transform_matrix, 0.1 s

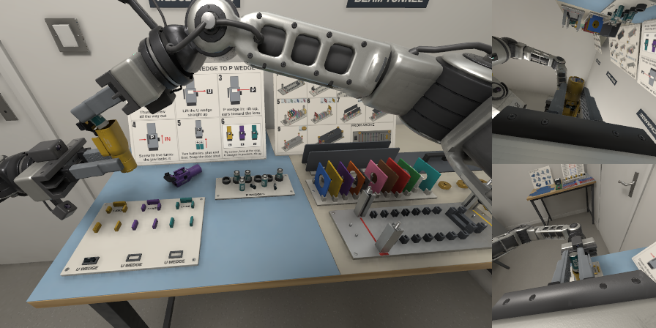R 433 180 284, 3 90 -44, 100 -3 1, 15. L 441 176 192, -1 -99 12, 100 -1 1, 28. Base. Camera 127 -9 397, 80 -9 -59, -11 -99 0
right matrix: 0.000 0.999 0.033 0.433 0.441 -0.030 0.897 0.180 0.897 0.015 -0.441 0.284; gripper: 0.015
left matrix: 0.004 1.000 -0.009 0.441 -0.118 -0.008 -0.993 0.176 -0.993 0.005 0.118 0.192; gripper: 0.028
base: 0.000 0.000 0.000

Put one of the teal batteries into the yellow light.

right matrix: 0.003 0.999 0.032 0.433 0.319 -0.032 0.947 0.177 0.948 0.008 -0.319 0.282; gripper: 0.000
left matrix: 0.004 1.000 -0.009 0.441 -0.117 -0.008 -0.993 0.175 -0.993 0.005 0.117 0.192; gripper: 0.000
